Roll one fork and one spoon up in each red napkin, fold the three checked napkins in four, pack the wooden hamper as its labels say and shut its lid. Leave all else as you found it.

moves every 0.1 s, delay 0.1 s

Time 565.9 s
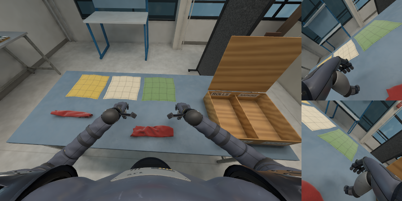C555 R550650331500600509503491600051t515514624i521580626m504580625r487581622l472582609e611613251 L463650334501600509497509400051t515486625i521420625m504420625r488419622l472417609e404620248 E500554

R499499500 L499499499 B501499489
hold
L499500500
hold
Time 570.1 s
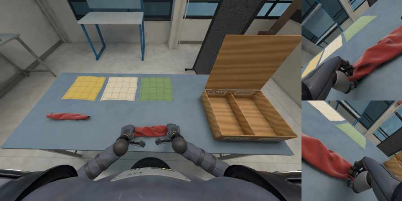C555 R535674307500600509502491600014t516536622i521563624m504566625r488564622l472565609e603620233 L473674305500600509498509400024t516472624i521434625m504433625r488437622l473435609e409622225 E500554

Rm500498500r500498500 L500500501501500500500t500490497i500505499m500503499
R500500501t500503499i500497500m500497500r500497500l500497500 L500500502t500493498
R500500502t500503499m500497500r500497500 L500500502t500496499i500503500m500502500r500501500l500501500
Ri500498500l500498500 L500499502
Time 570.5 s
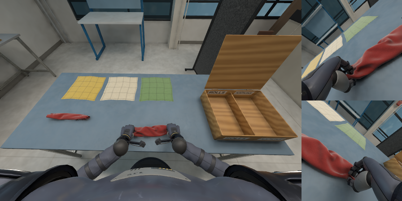C555 R535674307500600510502490600007t516539622i521559624m504563624r488560622l472562609e602620233 L473674306500600510498510401010t516462621i521439624m504436624r488438622l473437609e409622225 E500554

R501500502t499496503i500499501m500497501r500494500l500495500 L500499502t500498500i500502500m500502500r500502500l500502500
R500500502i500499501m500497501 Lt500498500
R500499502t499498502i500498501m500496501r500494500l500495500 L500500501t500498500i500502500m500502500r500502500l500502500
Rt499503500i500496500m500495500r500494500l501495500 L500500501t500498500r500502500
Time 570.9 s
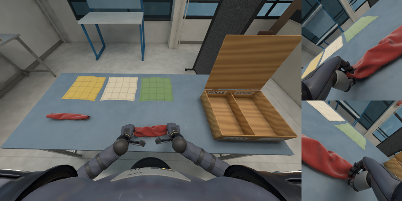C555 R535674308500600510502490600008t515536624i521558625m504559625r488554622l472557609e602621234 L473674307500600510498510401006t516460621i521441624m504438624r488440622l472439609e409622226 E500554

Rt500505500i500495500m500494500r500494500l501495500 Lt500498500i500502500m500502500l500502500
Ri500495500m500494500r500495499l500495500 Lt500498500i500502499r500502500
Rt500504500i500495500m500494500l500496500 Lt500497499i500502499m500502500l500502500
Rt500505500i500494499m500494500 Li500502499m500502500r500502500
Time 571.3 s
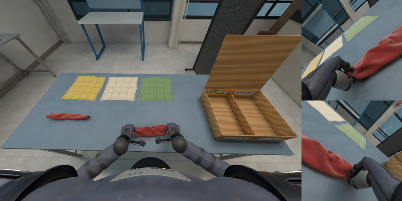C555 R535674308500600510502490600000t515539625i521553626m504552626r487547622l472551609e602621234 L473674307500600510498510401002t516458622i521443624m504440624r488443622l472441609e409622226 E500554

Rt500506499i500494498m500495499
Rt500507499 Lt500498500l500501500
R500499500t501508497i499494498 L500499500t500497500i500503500
R500494502t501513495i499492497m501496497 L500492501t500497499m500501500
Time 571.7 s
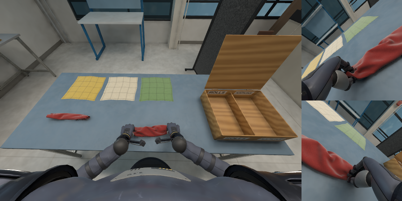C555 R535674308500600510502490600000t514539626i522551626m504550626r487547621l472549609e602621234 L473674307500600510498510401000t516458622i521443624m504442624r488444622l472442609e409622226 E500554

R500487503t502517494i499490496m501495497 L500485503t500496499i499504499r500501500l500501500
R500482505 L500481506t501495499i499505499m500502500r500502500l500502500
R500480507 L500479508
R500478508e503498511 L500478510t501495498e499501513
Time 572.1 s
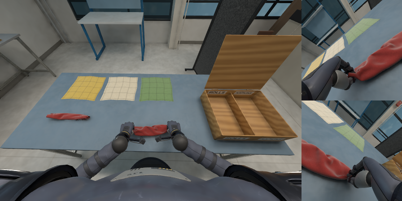C555 R535669310500600510502490599000t515540625i522551626m504550626r487547621l472549609e603620235 L473669308500600510498510401000t515457622i521443625m504443624r488445622l472443609e409622228 E500554

R500478510 L500478512t501494498i500506498m500502500r500502500l500502500e500502516
R500479513 L501478515e502502517
R500480515 L501480517e504503518
R500482515 L500482519t501493498i500507498
